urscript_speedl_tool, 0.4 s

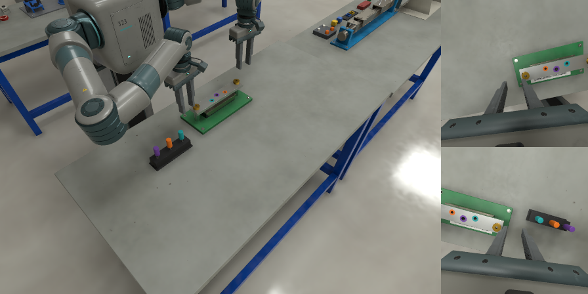R -127 712 822, 2 100 0, -61 1 -79, 40. L 93 688 1063, 0 100 0, -77 0 -64, 40. Base. Camera 843, 0 75 66, 100 0 0

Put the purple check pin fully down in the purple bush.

speedl(in_tool([0.033, 0.247, 0.000, -0.01, -0.01, 0.00]), a=5) # right
rq_move(176) # right
speedl(in_tool([-0.013, -0.216, -0.019, 0.00, -0.01, -0.33]), a=5) # left
rq_move(174) # left
set_base([0.000, 0.000, 0.000])
